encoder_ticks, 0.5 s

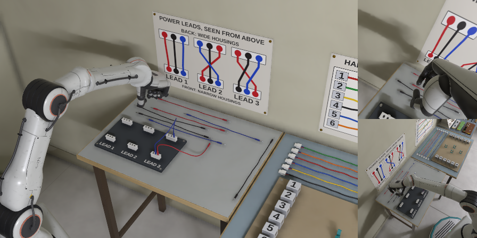R joints -18 30 85 16 35 -27, 729 301 866, -8 20 -98, 93 37 0, 4, tips 24 48 155, 25 86 157, 9 61 105, -14 57 94, -31 56 84. Torso joints 380. Base. Camera -66 -1007 2030, 45 62 -64, 78 -62 -6
1848,2389,3017,2233,2442,1744,4,24,48,155,25,86,157,9,61,105,-14,57,94,-31,56,84,380,0,0,2048

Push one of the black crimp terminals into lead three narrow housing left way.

1886,2502,2952,2470,2584,1375,5,24,47,155,25,86,157,9,62,105,-14,58,93,-30,56,84,380,0,0,2048
